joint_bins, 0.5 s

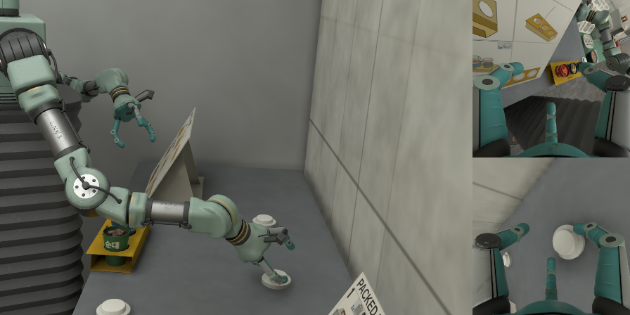R joints 16 42 7 62 -125 55 -59, 572 -565 55, 76 10 -64, -63 -8 -77, 80, tips 0 -48 147, 41 24 147, -42 24 147. L joints 38 44 -51 130 -124 66 -40, 386 22 228, 13 -81 -57, -4 -58 81, 98, tips 0 57 147, 49 -28 147, -49 -28 147. Torso joints 468. Base. Camera -74 -1619 683, 42 86 -29, 91 -42 6

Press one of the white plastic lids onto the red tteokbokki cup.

133 126 126 118 131 125 121 137 128 130 128 127 128 128 129 126 128 128 128 128 128 128 128 128 177 128 128 128 128 128 128 128 128 128 128 128 128 128
